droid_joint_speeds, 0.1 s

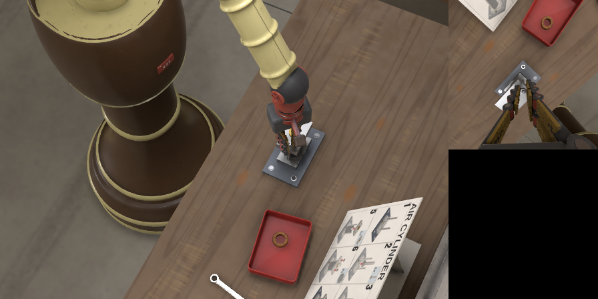R joints -1 26 38 84 0 31 -147, 607 15 138, 0 0 -100, -53 -85 0, 13. Torso joints 409. Camera 1104 -602 1767, -34 28 -90, 75 66 -8

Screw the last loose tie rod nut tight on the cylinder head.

[0.01, -0.01, 0.01, 0.01, 0.00, -0.02, 1.10, 0.95, 0.000]
